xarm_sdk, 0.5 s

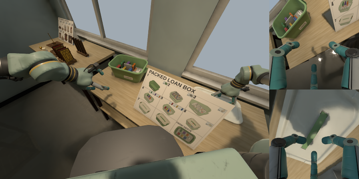R 381 -656 854, 0 0 -100, -76 66 0, 46, tips 0 -31 133, 27 15 133, -27 15 133. L 476 118 1041, 43 -44 -79, -74 -67 -4, 92, tips 0 54 146, 47 -27 147, -47 -27 147. Base. Head -9 49. Camera 102 -14 1393, 65 -10 -75, -15 -99 0
right.set_servo_cartesian([381.3, -656.0, 854.0, -180.0, 0.1, -130.9])
right.set_gripper_position(274)
right.move_thumb(0.0, -31.2, 132.8)
right.move_index(26.8, 15.4, 132.9)
right.move_middle(-26.6, 15.1, 132.8)
left.set_servo_cartesian([476.5, 117.5, 1041.4, -177.3, -37.9, -49.5])
left.set_gripper_position(552)
left.move_thumb(0.0, 54.2, 146.3)
left.move_index(46.5, -27.2, 146.6)
left.move_middle(-46.9, -27.5, 146.6)
base.move(0.0, 0.0, 0.0)
head.move(-8.6, 48.8)

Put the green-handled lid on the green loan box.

right.set_servo_cartesian([381.7, -658.5, 833.5, -180.0, 0.1, -130.9])
right.set_gripper_position(275)
right.move_thumb(0.0, -31.7, 132.6)
right.move_index(27.3, 15.9, 132.8)
right.move_middle(-27.1, 15.7, 132.8)
left.set_servo_cartesian([476.7, 117.4, 1041.4, -177.3, -37.9, -49.4])
left.set_gripper_position(554)
left.move_thumb(0.0, 54.3, 146.3)
left.move_index(46.4, -27.1, 146.7)
left.move_middle(-46.7, -27.4, 146.6)
